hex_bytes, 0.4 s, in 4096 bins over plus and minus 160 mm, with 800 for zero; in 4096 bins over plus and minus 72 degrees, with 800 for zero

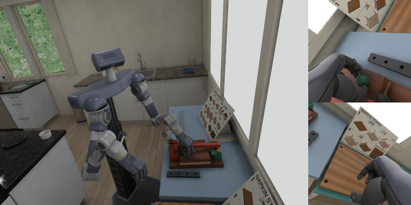R -153 645 570, 0 100 0, 95 0 -32, 18, tips 15 24 125, 16 69 125, 7 44 74, -10 40 66, -22 39 59. L 99 792 847, 0 100 -1, -75 1 66, 24, tips 15 -31 124, 24 -70 126, 6 -71 126, -9 -41 66, -21 -39 59. Base. Camera 887, -6 43 90, 99 13 0

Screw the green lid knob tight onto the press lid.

803806800800800800D0D8008008008008008008008008008008008008008008007E98047FF7ED804C8EEE58077AC7DE7F58537E87F583A7F27F38007D87FD8017D9800801801
